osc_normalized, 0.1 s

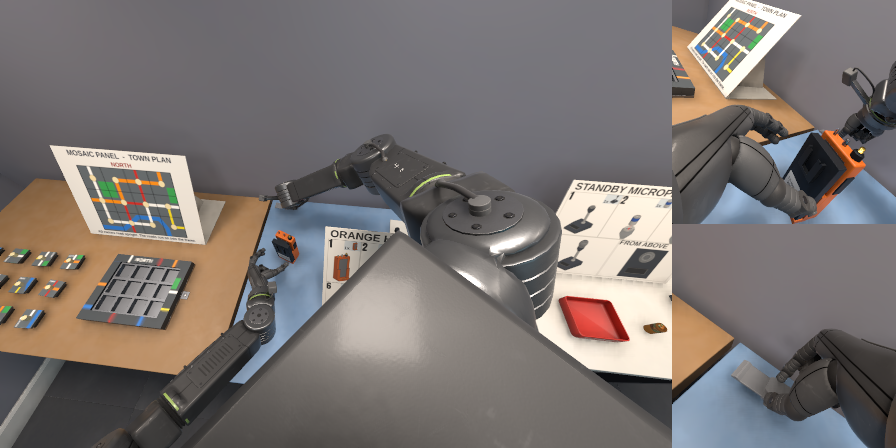R 603 -309 46, 15 14 -98, 68 -74 0, 8, tips 15 24 105, 13 51 105, 5 38 53, -8 35 47, -18 35 43. L 440 -133 93, 27 -86 -43, -96 -29 -1, 70, tips 13 2 105, 20 -80 106, 5 -81 105, -9 -34 56, -18 -33 50. Base. Head -45 57. Camera 104 -51 738, 38 -39 -84, -71 -70 0

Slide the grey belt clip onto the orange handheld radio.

[0.000, 0.000, -0.050, 0.000, 0.000, 0.000, 1.00, 0.000, 0.000, 0.000, 0.000, 0.000, 0.000, 0.000, 0.000, 0.000, 0.000, 0.000, 0.000, 0.000, 0.000, 0.000, 0.000, 0.000, 0.000, 0.000, 0.000, 0.000, -0.74, 0.000, 0.000, 0.000, 0.000, 0.000, 0.000, 0.000, 0.000, 0.000, 0.000, 0.000, 0.000, 0.000, 0.000, 0.000, 0.000, 0.000, 0.000, 0.000, 0.000]
